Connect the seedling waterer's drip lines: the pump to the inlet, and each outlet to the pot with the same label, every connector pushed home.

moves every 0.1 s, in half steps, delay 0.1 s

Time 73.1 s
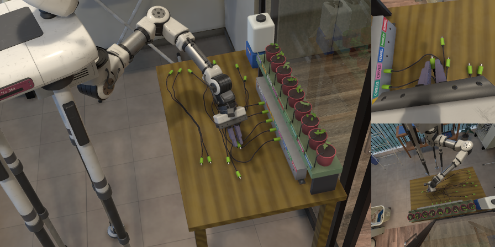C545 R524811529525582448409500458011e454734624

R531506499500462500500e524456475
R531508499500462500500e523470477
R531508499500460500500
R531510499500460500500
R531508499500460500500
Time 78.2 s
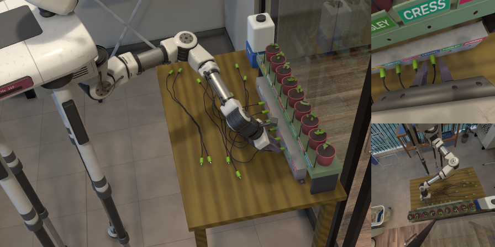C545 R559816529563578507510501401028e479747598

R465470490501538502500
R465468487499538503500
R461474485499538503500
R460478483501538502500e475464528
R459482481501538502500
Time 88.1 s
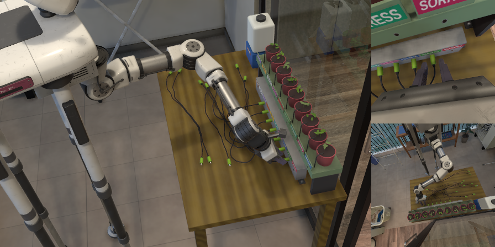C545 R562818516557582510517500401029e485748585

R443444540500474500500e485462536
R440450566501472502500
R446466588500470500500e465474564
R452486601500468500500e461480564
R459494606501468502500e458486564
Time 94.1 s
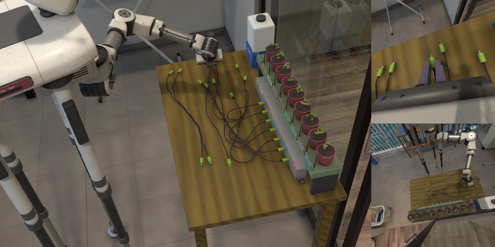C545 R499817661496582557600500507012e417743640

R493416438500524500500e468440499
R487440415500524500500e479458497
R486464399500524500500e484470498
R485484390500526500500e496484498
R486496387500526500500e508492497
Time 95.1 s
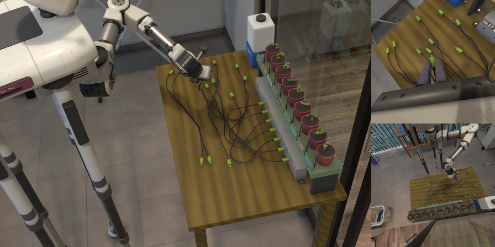C545 R493800610523582553592500461012e416727639

R525506388500526500500e588514481
R536508390500526500500e599514468
R543508390498526501500e600514463
R551510395498526501500e597516458
R556510399500526500500e596516449
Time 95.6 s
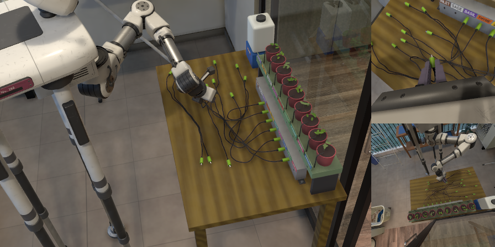C545 R502802581534582546580500441012e439731632

R561510400500526500500e589516446
R562510402500528500500e581514442
R563510403499528498500e572514443
R566510404499526498500e569512438
R566510404500526500500e564512437
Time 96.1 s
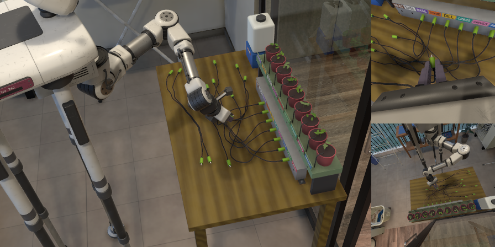C545 R518804555545582537564500423012e463735618

R566512404500526500500e558514435
R566510404500528500500e553512434
R566512404500528500500e549512432
R567516406500526500500e542514436
R569522409499526498500e538518434
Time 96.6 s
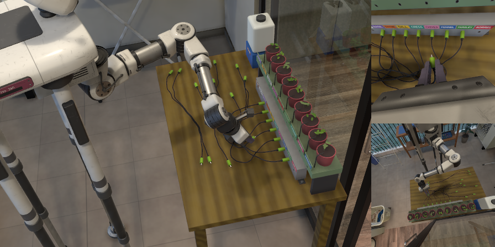C545 R536807529552582525543501410012e478738599

R571530415499526498500e534524435
R573538421500526500500
R569548433500526500500e521534445
R563548447499522498500e517528450
R548540464497514499500
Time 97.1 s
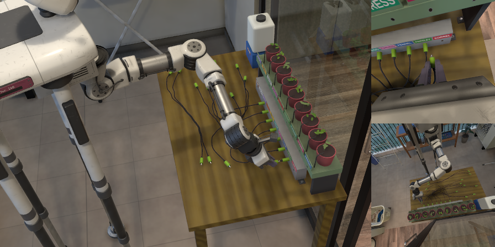C545 R555817508556582513522501402012e487745581

R532528479
R517514493500502500500
hold
hold
hold
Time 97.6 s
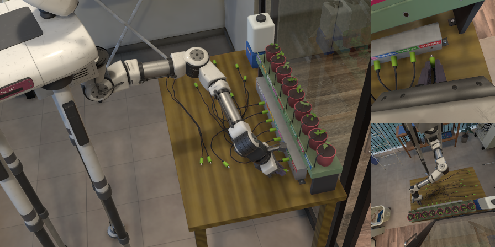C545 R561822504557582510517500401012e489749575

hold
hold
hold
R511496498500500493500
R520494494501500487500
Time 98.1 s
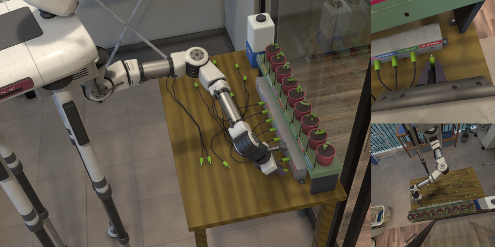C545 R561822504557582510517500401012e489749575

R520496494501500490500
R516500499
R514500503
R514500503
R514498503
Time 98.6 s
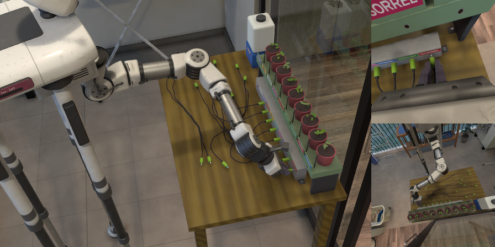C545 R565821504561578510517500401012e489750574

R518498505501500497500
R522498507e501494497
R523498509501498494500
hold
hold
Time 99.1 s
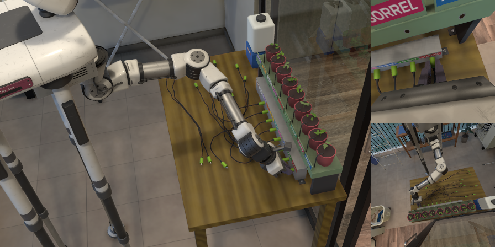C545 R567821504561578511517500401012e489749573

R511498505501500497500
R504498502
R501498502499500498500
R497500499
R497500499500500500500
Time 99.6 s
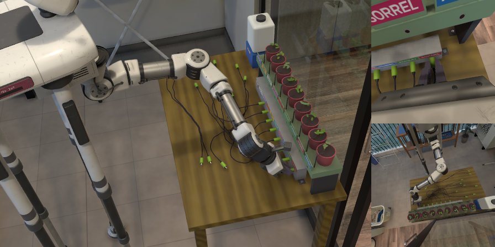C545 R567821504562578510517499401012e489750573

hold
hold
R496500501500500500517
hold
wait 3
R500498500
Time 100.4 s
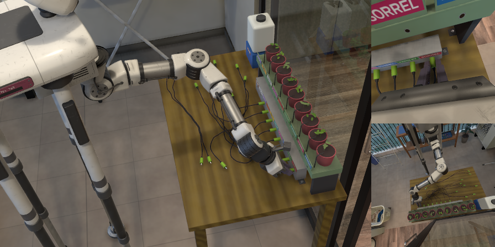C545 R567821504562578510517499401023e489750574

R496492501
R484480498500502500500
R470468498501510502500e495476522
R458458499501522502500e488464544
R447456504501534502500e481460563
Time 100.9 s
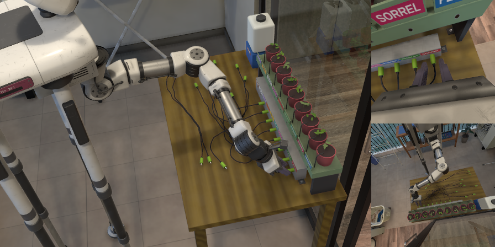C545 R563818504562578509514500401029e489747576

R439460509501538502500
R435466514499540503500e468462571
R430474517499540503500
R429482523501540502500
R428490526501540502500
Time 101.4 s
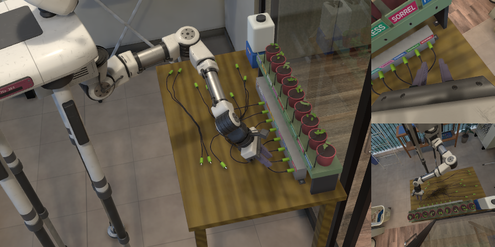C545 R547808506560579489481501402029e481737594

R428496528499540503500e450474566
R428502528501540504500e448470563
R429508530502540503500e448474558
R430516529501540502500e449476550
R432522528499540503500
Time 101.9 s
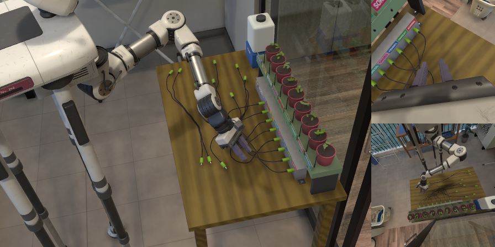C545 R528807514551580469447501415029e468731611

R434528527499540503500
R440534525501540502500
R449540521501536502500
R462538515501528502500
R475530509501520502500
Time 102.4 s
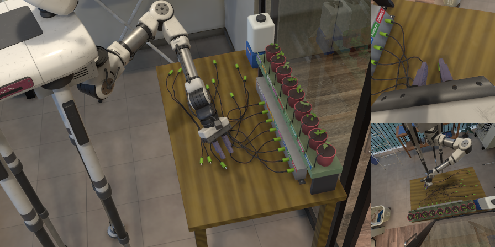C545 R511815521536581454420501439029e458725620

R487518506501512502500
R495508503
R498502501
hold
hold
R501506497
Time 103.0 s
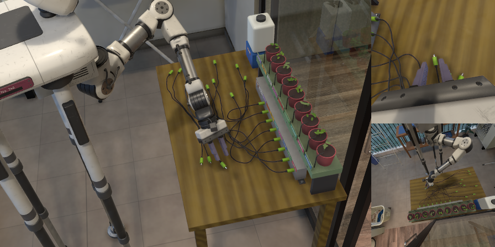C545 R508820522530582451415500448029e458723619

R499512496
R500522493
R500528493
R501524494
R501518497501500502500e510508493
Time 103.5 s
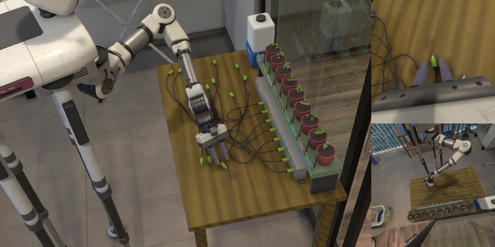C545 R508825521530582451415500448029e459729620

R500514500
R500510500500500500500
R500506500
hold
hold
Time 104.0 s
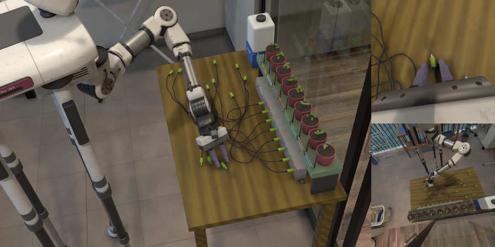C545 R508827521530582451415500448029e461731619

R500500500500500500471
hold
hold
hold
hold
hold
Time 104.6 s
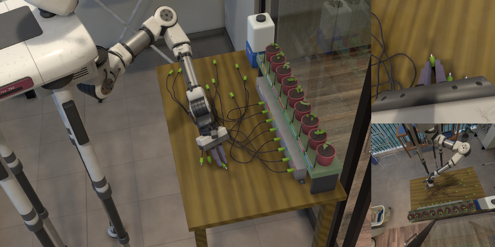C545 R508827521530582451415500448012e460731619

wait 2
R502486499500498500500
R503470498500494500500
R504450499500484500500
R506436498500474500500
R511426498500466500500e487486506
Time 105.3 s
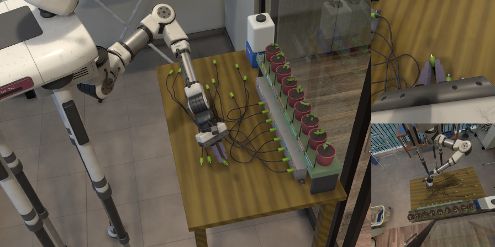C545 R509820520534582454419500441012e459729620

R514420496500464500500e494478499
R524420493500464500500e503474493
R535426491500464500500e516474480
R550440489500462500500e530476469
R562454485500462500500e540482459
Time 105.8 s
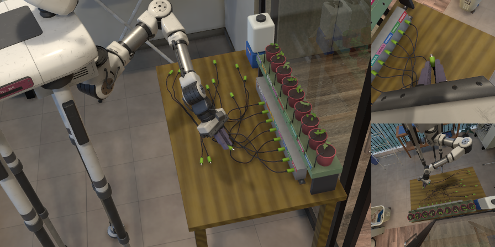C545 R515800518547582467443499418012e458724619

R573472483502464499500e549496451
R579490482502464499500e555508445
R581502480500464500500e554512443
R580510483500464500500e551514440
R581514485502464499500e551520435
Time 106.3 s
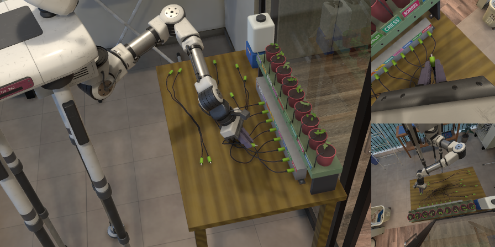C545 R535795514555582485473500404012e471723606

R581516485502462499500e549522432
R579518486500464500500e545524430
R578518487500464500500e538524434
R571518492502468499500e534524435
R562518493502472499500e526520442
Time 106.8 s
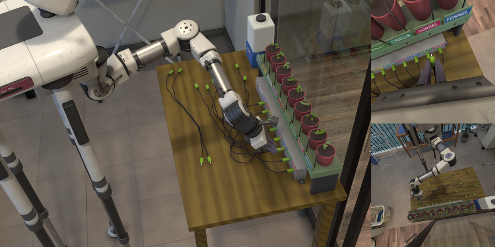C545 R556799510556583504507500400012e483729588

R547514495501484497500
R532510498499494498500
R517506501
hold
hold
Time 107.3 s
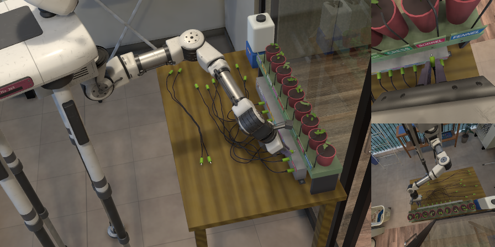C545 R565802509556582509517500401012e487733579

hold
R509496496
R517494493
R517496493
R513498498
R514500503
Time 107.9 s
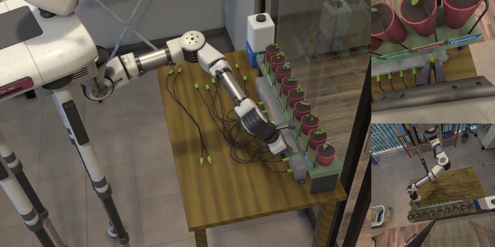C545 R568801508556582509517500401012e488733577

R514500503
R514500503502500499500
R517498503
R519498507
R522498507499498496500
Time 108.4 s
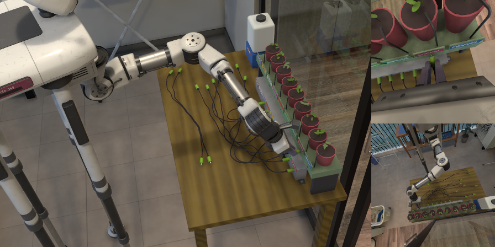C545 R570801509556582510517500401012e488734576

R519498507501498494500
hold
R509500503
R504500502501500497500e498490501
R500500500
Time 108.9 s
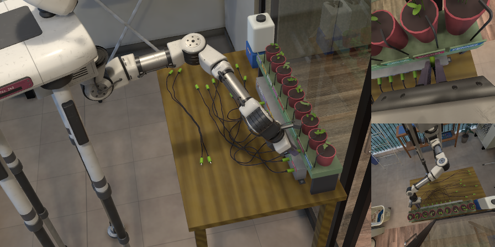C545 R571801509556582510517500402012e489734575

R497500499500502500500
hold
R497500499500500500500
hold
hold
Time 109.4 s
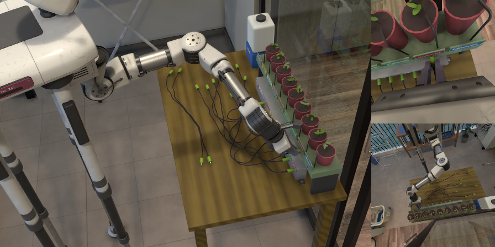C545 R571801509557582510517500401012e489733576

R497500499500500500516
hold
hold
hold
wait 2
R498498501
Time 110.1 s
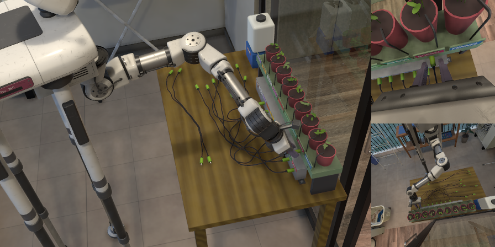C545 R571801509557582510517500401028e488733576

R490484499
R478470500500498500500
R453470512500490500500
R432478531500478500500e485470532
R424492555500470500500e481476541
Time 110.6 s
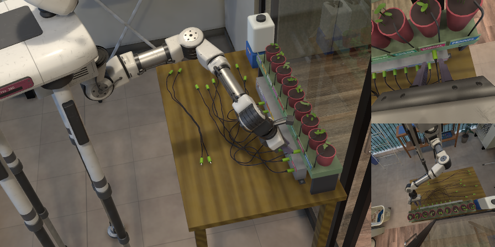C545 R563796510556582513522500402028e487730578

R425504576500464500500e476482551
R432510590500462500500e474490555
R438510596501462502500e471490558
R441510599501462502500e470492553
R442510601501462502500e465492559
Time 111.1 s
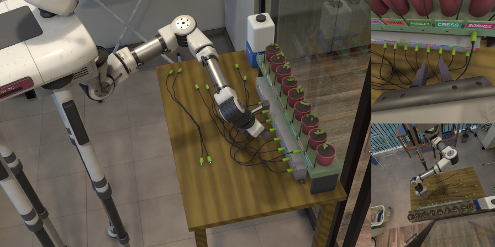C545 R545797531549582530551500414028e481726592

R443512600500464500500e462494559
R443512600500464500500e461496554
R444510597501462502500e460498552
R444510597501462502500e456496553
R444510597500464500500e451500554
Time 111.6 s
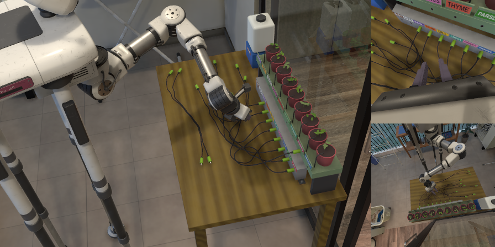C545 R530800557537582544577500436028e471724607

R444510597500464500500e447496554
R444510597501462502500e448498549
R444510597501462502500e444500549
R444510597500464500500e440500547
R446510596500464500500e438498543
